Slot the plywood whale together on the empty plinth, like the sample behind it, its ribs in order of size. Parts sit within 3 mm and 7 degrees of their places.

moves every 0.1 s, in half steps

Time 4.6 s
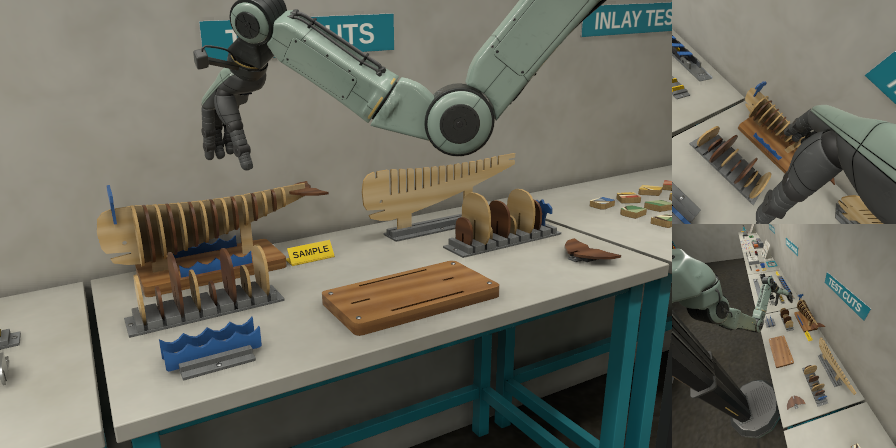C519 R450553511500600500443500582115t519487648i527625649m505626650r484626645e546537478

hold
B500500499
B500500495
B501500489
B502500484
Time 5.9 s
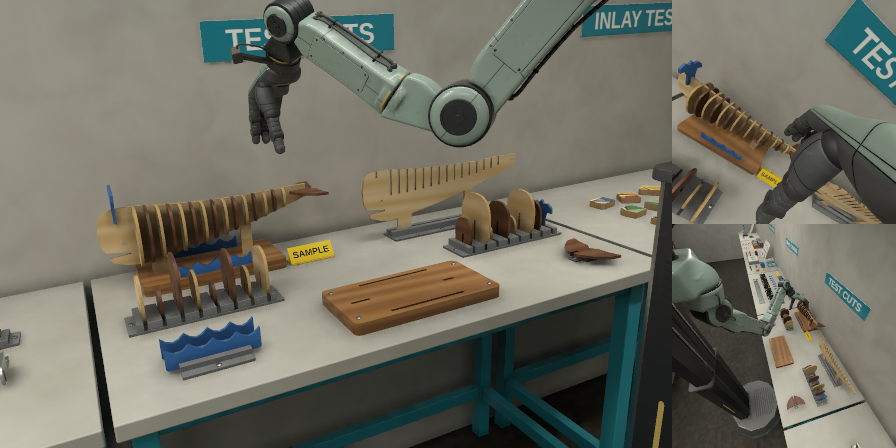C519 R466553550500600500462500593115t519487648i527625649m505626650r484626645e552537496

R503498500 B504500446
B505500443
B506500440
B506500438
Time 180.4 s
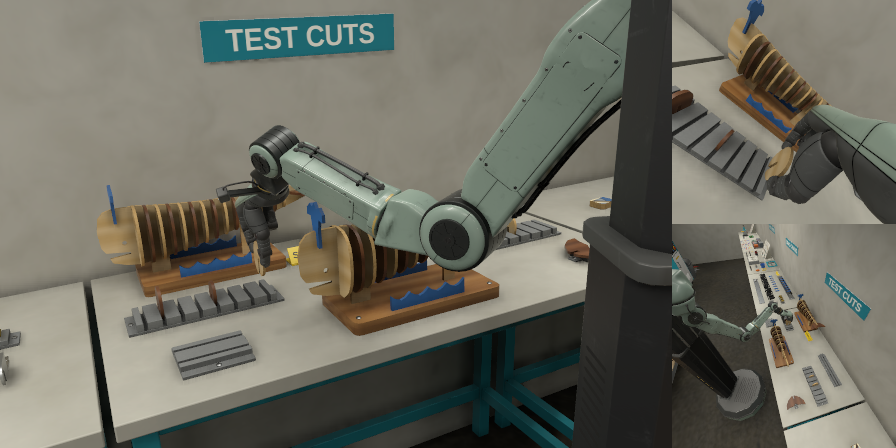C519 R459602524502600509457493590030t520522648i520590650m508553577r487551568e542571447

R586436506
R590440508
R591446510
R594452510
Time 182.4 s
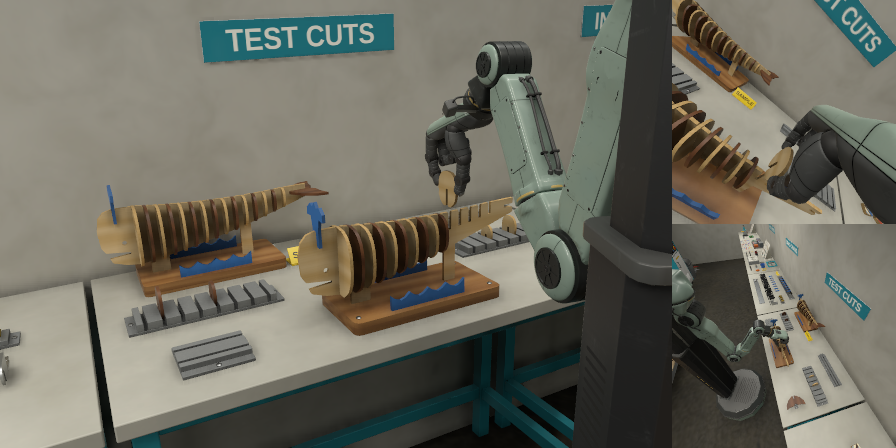C519 R551574526503600509457493590030t520522648i520590650m508553576r487551568e581583441

hold
R502500499
hold
R500500500
R500502500t503526494m500501499r500501500
R500506500499502498500
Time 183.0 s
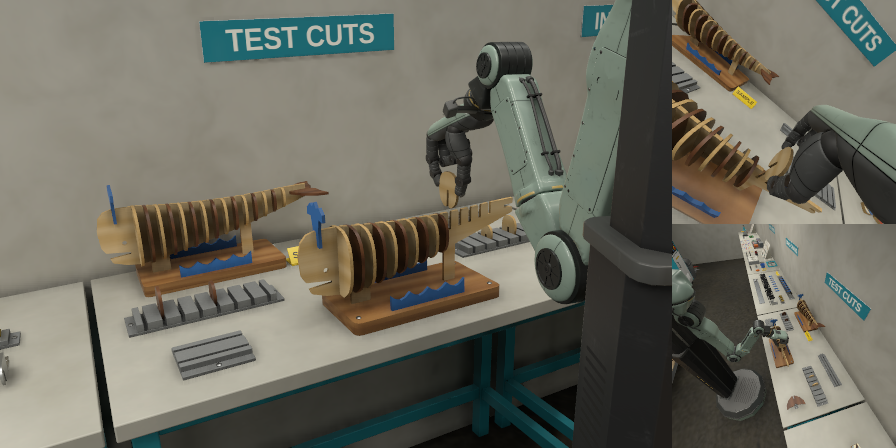C519 R551574526503600509457493590031t520522648i520590650m508554576r487551568e581583440

R500512500497502500500
R500516500
R500520500
R500524500
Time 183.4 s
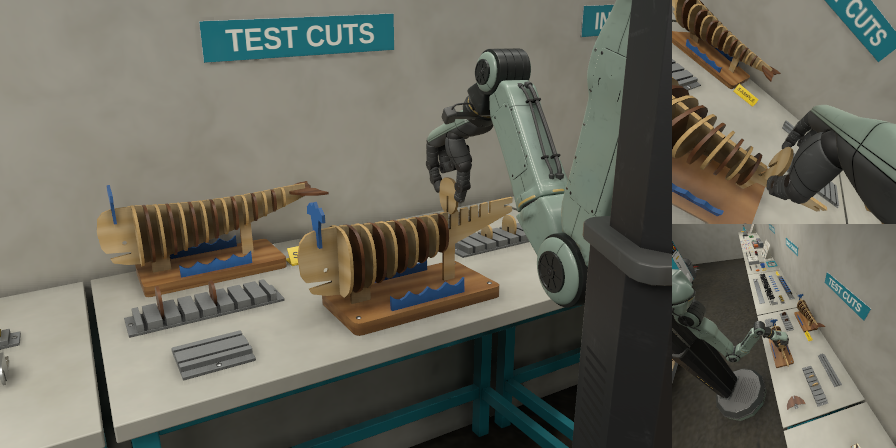C519 R551578526503600508458494591031t520522648i520590650m508554576r487552568e581584438

R502526499
R502532499
R500534500
R500532500
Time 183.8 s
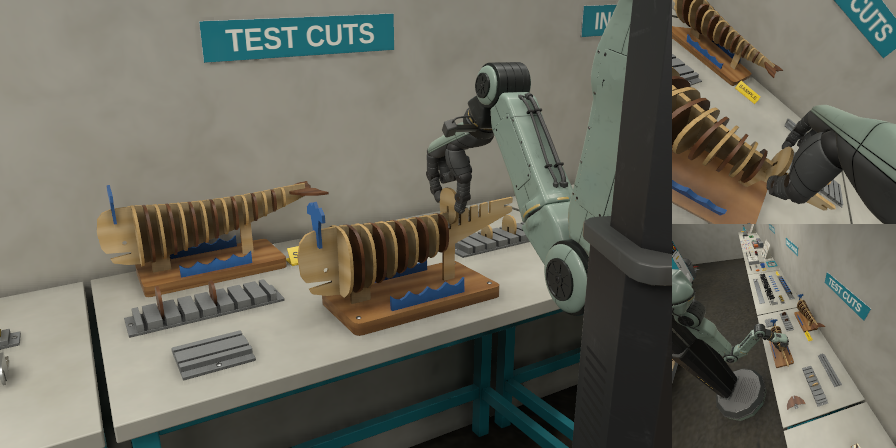C519 R551583526503600508458494591031t520522648i520590650m508554576r487552568e582585434

R500528500
R500522500
R500516500
R500510500
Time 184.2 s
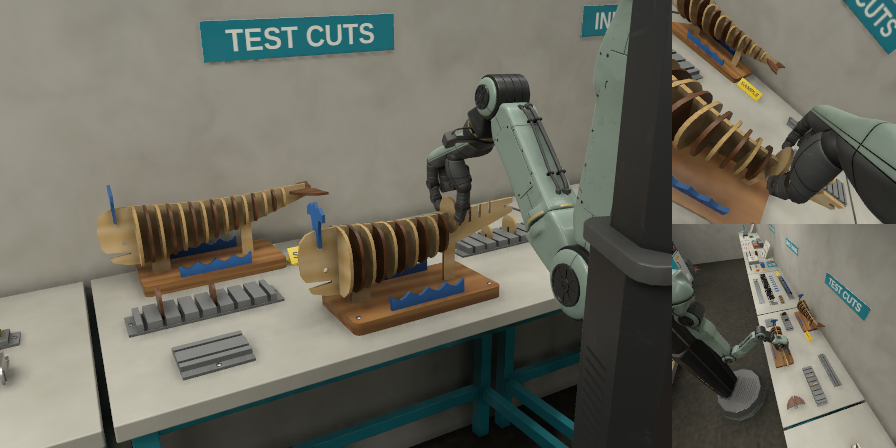C519 R551587526503600508458494591031t520522648i520590650m508554576r487552568e583585431

hold
hold
R500518500498498501500
R500532500
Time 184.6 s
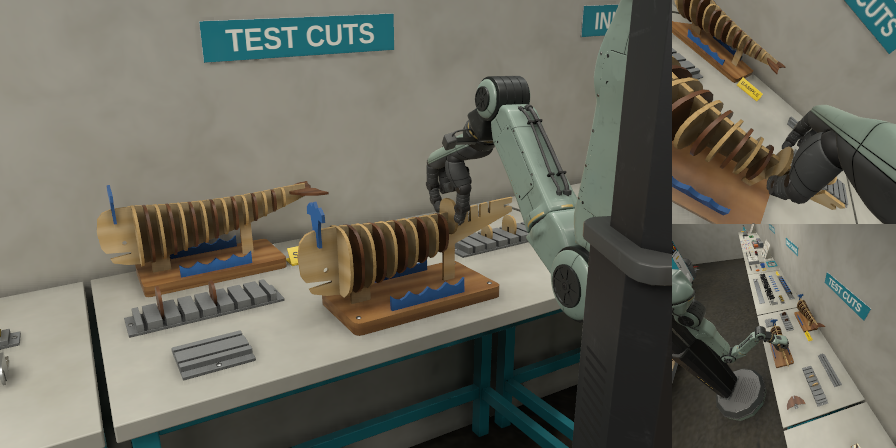C519 R551588526503600508458494590031t520522648i520590650m508554576r487552568e583585430

R502536499
R502534499
R500526500
R500516500
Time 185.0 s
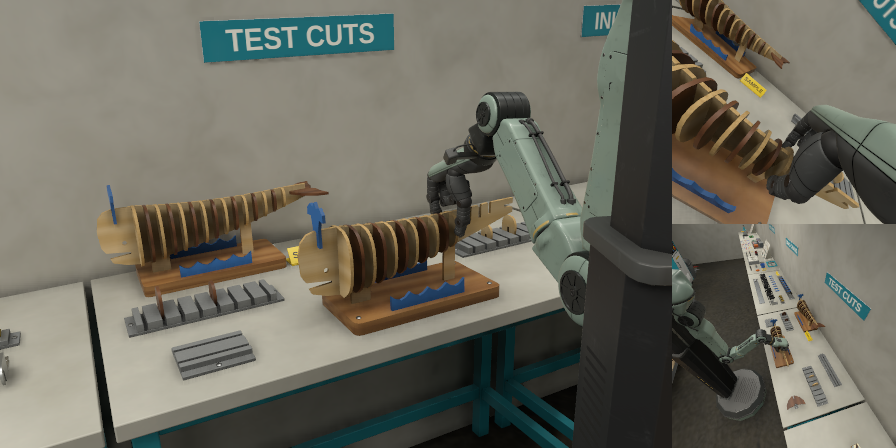C519 R552594526502600507458494590031t521522648i520590650m508554576r487552568e584586426

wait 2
R500506500t500513498i501487498
R500504500t500499500i500499500
R500502500i500501500
R500500500
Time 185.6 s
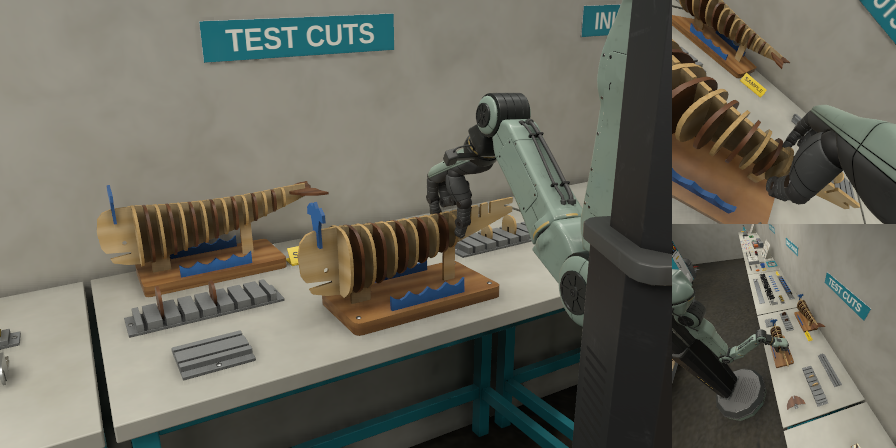C519 R551594525502600507458494590034t521520648i520591650m508554576r487552568e584586426

R500492500t501500500i500501500
R498482501t500499500
R492462499t500495500i500504500m500500501r500500501
R482444497t499491500i500508500m500499506r500498505
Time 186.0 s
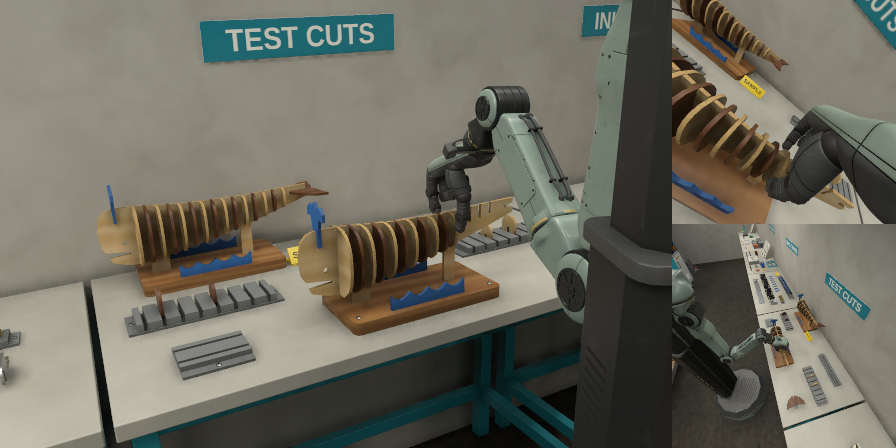C519 R551590525502600507457494590036t521519648i520593650m508554576r487552568e584586429

R465428495t499493500i500507500m500499507r500499506
R450420493m500500507r500499506
R434424490498498501500m500500507r500499506
R421434490m500499506r500498505
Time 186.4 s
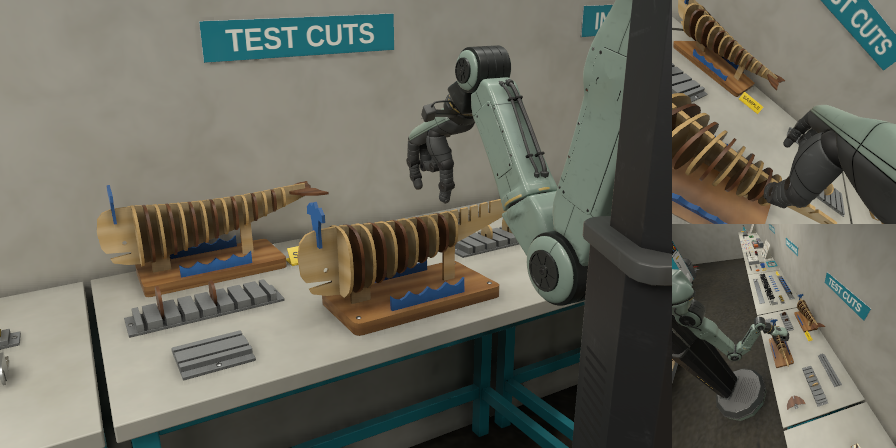C519 R540574524502600507457494590046t520512648i519600650m508553585r487550576e577583442

R412448488500500503500m500499504r500499504
R405460486m500499502
R401472484497500503500m500500501
R399484485
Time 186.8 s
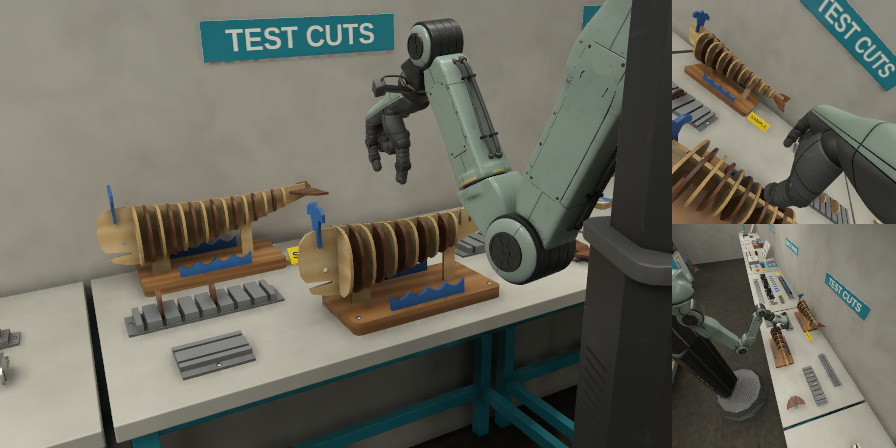C519 R519564521501600507458494590046t520512648i519600650m508552589r487549579e564578450

R398492487500500503500
R396498485501500504500
R398500484
R398502484498500504500
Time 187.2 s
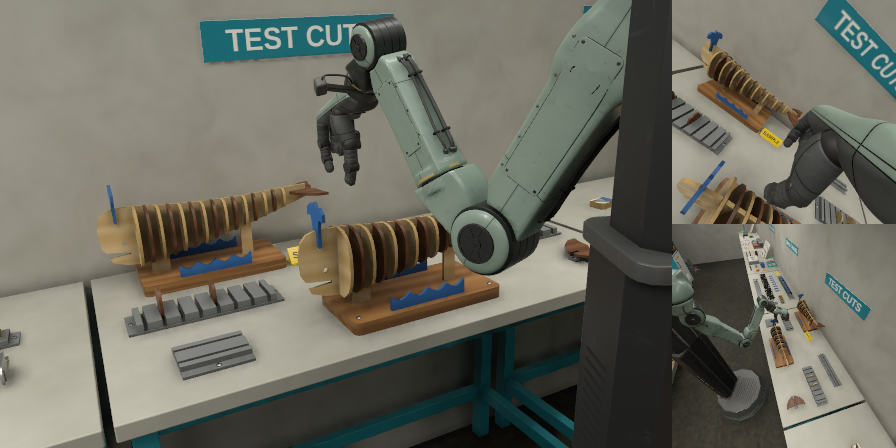C519 R496563518500600506458494591046t520512648i519600650m508552589r487549579e552574450

R396502485
R398502487500500506500
R398502487
R399502485
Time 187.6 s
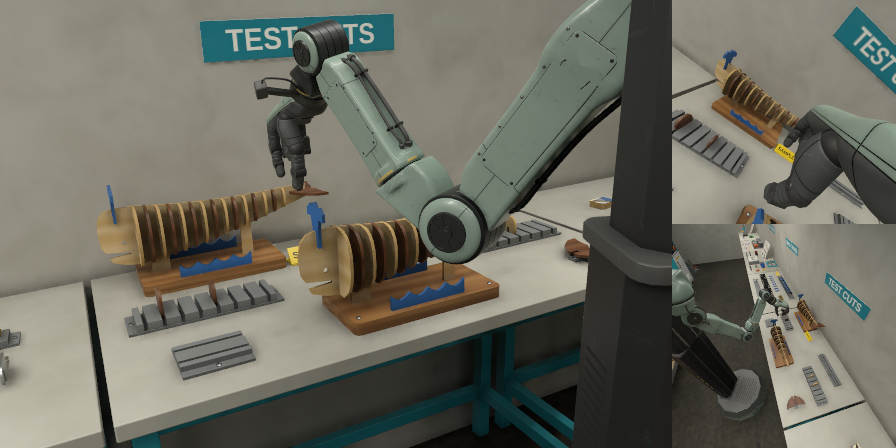C519 R473564515497600505458494591046t520512648i519600650m508552589r487549579e540569450

R398500484501498504500
R396502485500498506500
R398504487500500506500
R399506485
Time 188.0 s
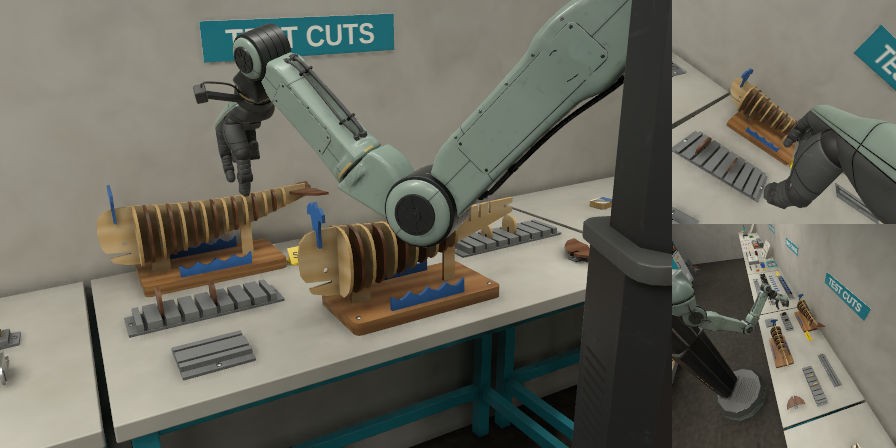C519 R450564511495600504458494591046t520512648i519600650m508552589r487549579e528561449

R400514487501500504500
R403526487500500506500
R409542488
R413554489
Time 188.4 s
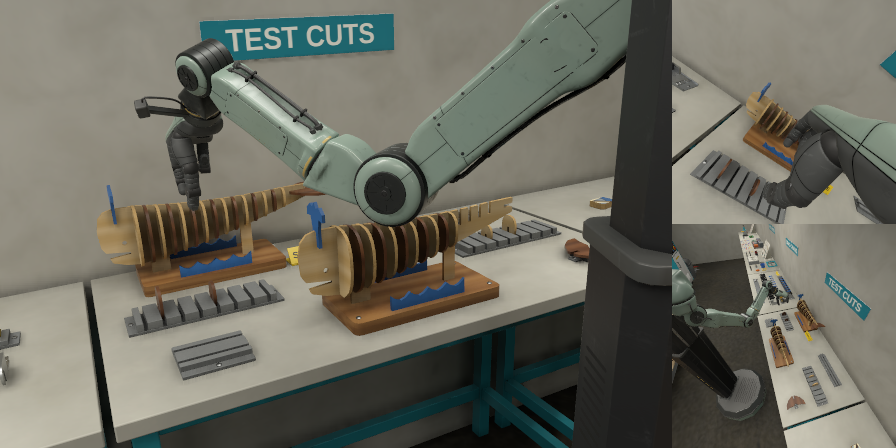C519 R428570508494600504458494591046t520512648i519600650m508552589r487549579e518553448

R427570491501500504500
R440584493500500506500
R456594498
R470596499
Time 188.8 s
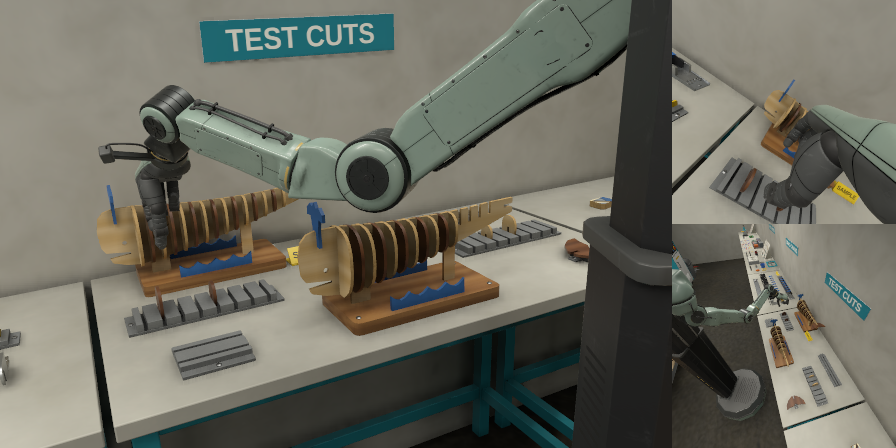C519 R413587506493600503459494591046t520512648i519600650m508552589r487549579e513547446

R483592499501500504500
R492580499
R498558501
R503536503500500503500
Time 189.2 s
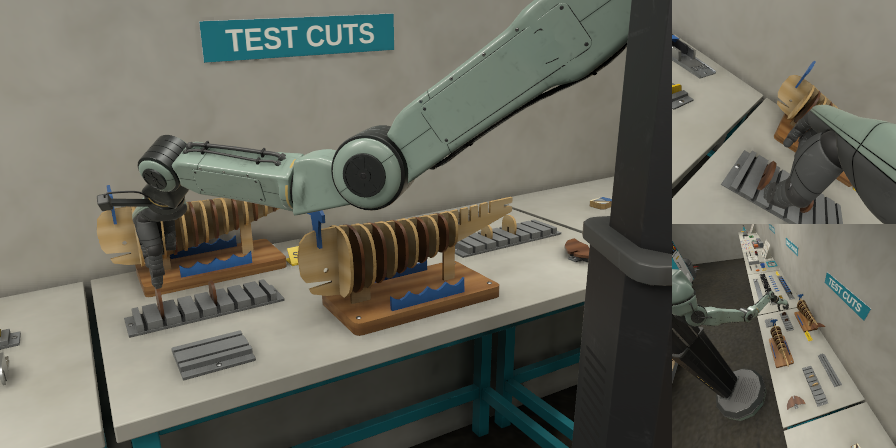C519 R410604505491600504458493591046t520512648i519600650m508552589r487549579e512547446

R503520503
R503512503
hold
hold
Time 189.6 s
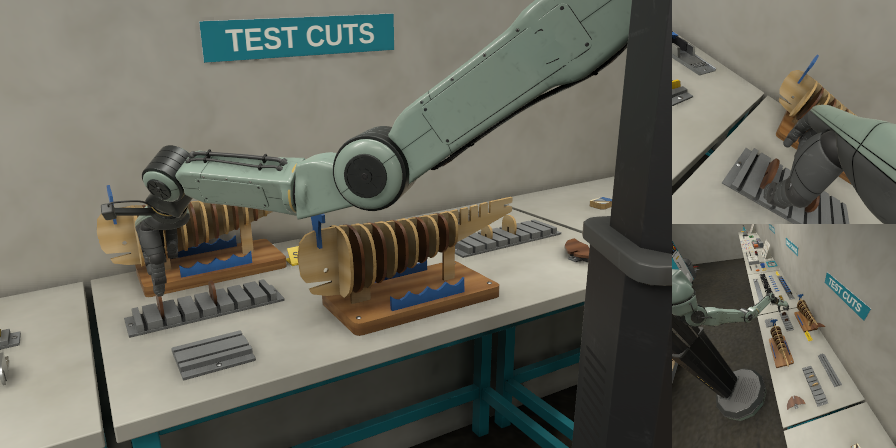C519 R410607506491599503459493591046t520512648i519600650m508552589r487549579e512547446

hold
R501530502t500504500i500496500
R503556503t500508500i500493500
R501550502t500511500i500490500
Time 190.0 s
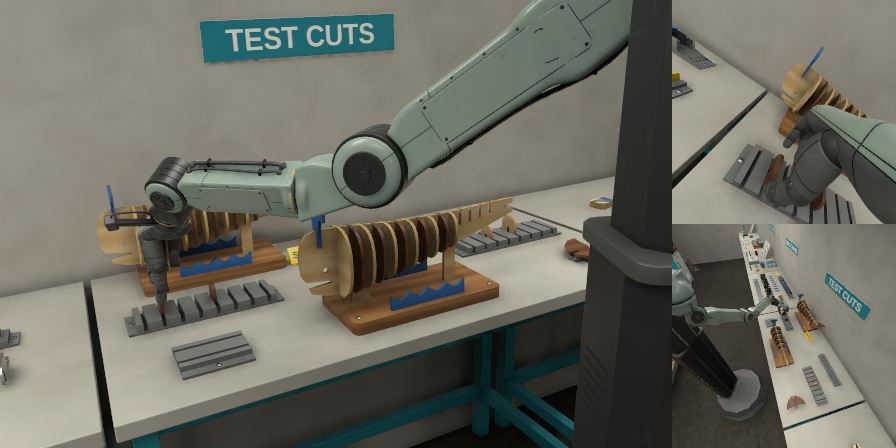C519 R411613506491600503459493591040t520515649i519596650m508552589r487549579e512546447

R500528500498500501500t500511500i500489500
R500512500t500501500i500498500
Rt500504499i501494499m500500499r500500499
Rt501514498i502486498m500500496r500500497
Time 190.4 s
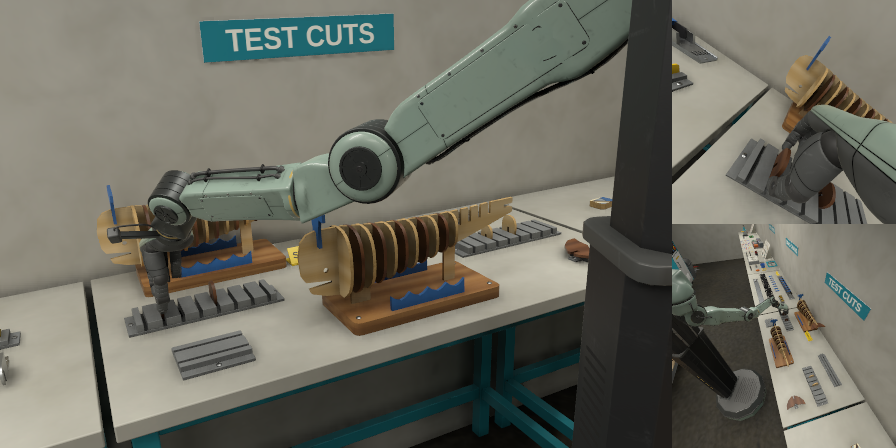C519 R411617506490599503459493591030t520522648i520589650m508552589r487549579e511545447

Rt501524495i503477495r500500496
Rt502524495i503478495m500500496
R502500499t502526494i503475494m500500496r500500497
Rm500500496r500500497
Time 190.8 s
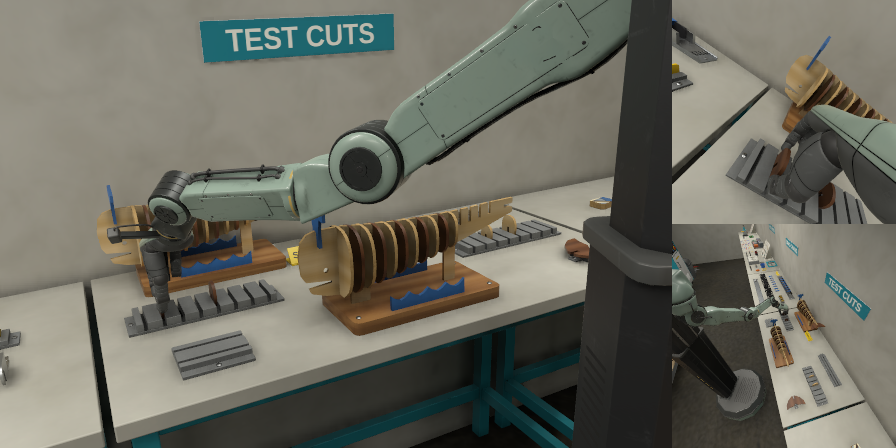C519 R411617506490599503459493591027t520524648i520587650m508553584r487549575e511545447

Rm500500496r500500497
Rm500500496r500501497
hold
Rm500500497r500501497
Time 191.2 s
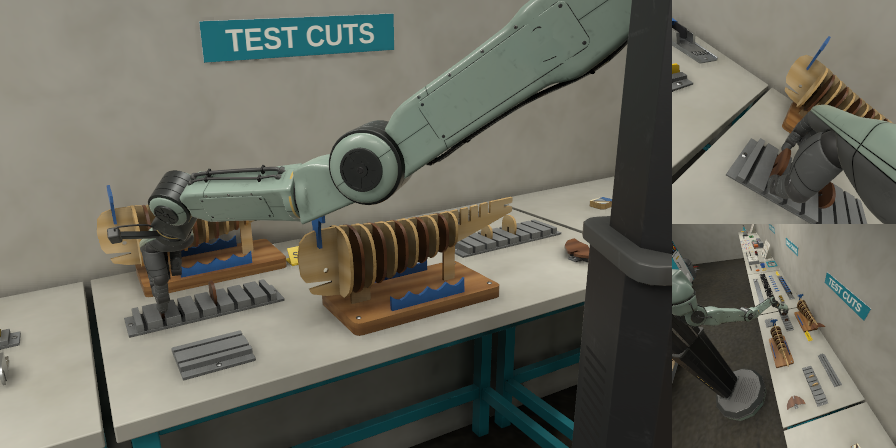C519 R411617506490599503459493591027t520524648i519587650m508553579r487550571e511545447

R500494500
R500486500m500501498r500501497
R500480500
R503474500
